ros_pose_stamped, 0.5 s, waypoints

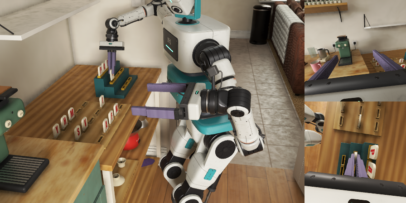R 360 -398 131, 13 27 -95, 90 -44 0, 7. L 363 452 366, 85 -52 -7, -52 -85 5, 128. Base. Camera 529 1238 760, -21 -87 -45, -97 25 -3
right_pose: {position: {x: 0.3603, y: -0.3981, z: 0.1306}, orientation: {x: -0.840, y: -0.522, z: -0.128, w: 0.080}}
right_gripper: {position: 0.0068}
left_pose: {position: {x: 0.3632, y: 0.4524, z: 0.3657}, orientation: {x: 0.709, y: -0.180, z: 0.651, w: 0.202}}
left_gripper: {position: 0.1280}
base: {forward: 0.0000, left: 0.0000, turn_left: 0.000}

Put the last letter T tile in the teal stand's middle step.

right_pose: {position: {x: 0.3616, y: -0.3975, z: 0.1177}, orientation: {x: -0.838, y: -0.524, z: -0.128, w: 0.084}}
right_gripper: {position: 0.0000}
left_pose: {position: {x: 0.3632, y: 0.4523, z: 0.3657}, orientation: {x: 0.709, y: -0.180, z: 0.651, w: 0.202}}
